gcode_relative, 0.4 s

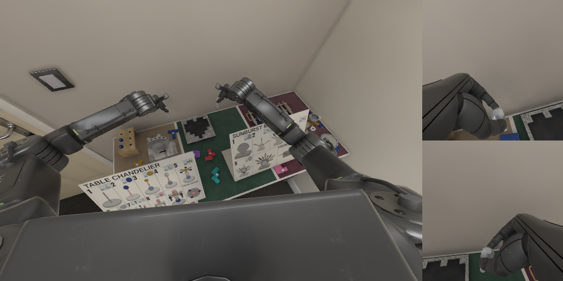R 620 -82 285, 15 45 -88, 95 -30 0, 9, tips 13 23 105, 13 51 106, 6 37 55, -9 35 50, -18 34 45. L 601 181 261, 17 -35 -92, -90 -44 0, 10, tips 13 -20 104, 13 -49 105, 6 -37 56, -8 -35 50, -18 -34 45. Base. Head -5 61. Camera 117 3 781, 48 -5 -87, -9 -100 1

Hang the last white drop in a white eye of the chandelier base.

T1 G91 G1 X2.5 Y-4.7 Z-1.8 A0.2 B0.1 C0.0 S0.0
T2 G91 G1 X2.4 Y-4.6 Z-0.6 A0.2 B0.1 C0.0 S0.0
M100 (base) 28.3 -79.3 -8.4
